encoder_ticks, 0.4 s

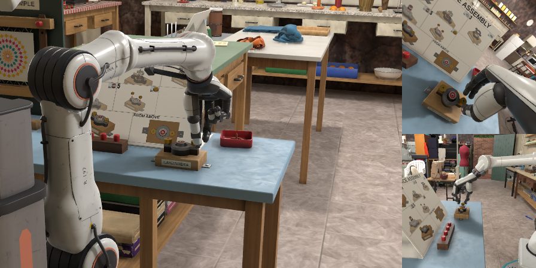R joints 0 -10 106 0 54 -37, 585 62 878, 5 1 -100, 96 29 5, 23, tips 19 42 177, 33 87 178, 9 87 178, -14 57 94, -30 56 84. Torso joints 187. Base. Camera -699 -725 1334, 82 50 -29, 53 -85 3
2046,1934,3250,2047,2661,1625,23,19,42,177,33,87,178,9,87,178,-14,57,94,-30,56,84,187,0,0,2048

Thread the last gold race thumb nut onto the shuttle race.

2017,1894,3288,2027,2653,1666,20,22,46,176,33,88,178,9,87,178,-14,57,94,-30,56,84,187,0,0,2048
